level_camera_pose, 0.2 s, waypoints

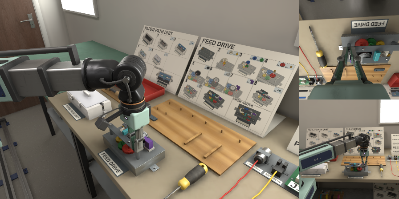R -55 422 469, -1 100 0, -62 0 78, 8. Base. Camera 512, -2 50 87, 100 4 0
R486605367499600500438500578008 B500500500

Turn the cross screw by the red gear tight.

R486605367500600499494501600000
